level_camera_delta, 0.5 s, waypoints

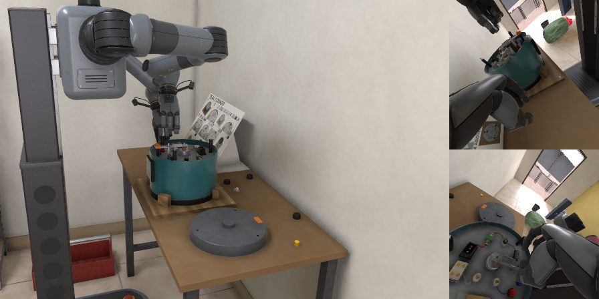R -164 433 1408, 0 100 0, 15 0 -99, 9, tips 17 28 107, 25 64 109, 6 43 75, -13 40 66. L -248 550 1656, 0 100 0, -52 0 85, 22, tips 17 -28 123, 25 -66 124, 6 -66 124, -13 -41 67. Base. Camera 682, 1 33 94, 100 -5 0

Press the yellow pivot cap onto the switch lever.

R500500501500500500515t499487512i502518513m500500500r500500500 L500500500500500500501t500500500i500500500m500500500r500500500 B500500500
